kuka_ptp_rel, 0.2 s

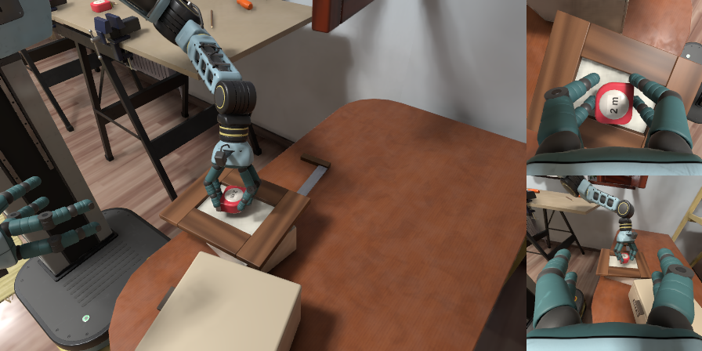R joints 10 25 -12 94 104 -85 4, 421 -73 330, -10 97 -20, 99 12 11, 112, tips 19 -66 131, 19 66 131, -19 66 131, -19 -66 131. L joints 15 42 -34 90 62 -62 45, 467 211 130, 18 -40 -90, -90 -43 1, 38, tips 19 27 131, 19 -27 131, -19 -32 132, -19 32 132. Torso joints 633. Camera 896 -156 697, -50 55 -67, 78 63 -6

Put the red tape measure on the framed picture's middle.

L: PTP_REL {A1 -0.21, A2 -0.76, A3 -0.27, A4 -1.48, A5 -0.31, A6 1.21, A7 -0.96}
L: GRIP(38.1)
L: SET_middle({middle_x 0.0, middle_y 1.0, middle_z 0.0})
L: SET_ring({ring_x 0.0, ring_y -2.0, ring_z -1.0})
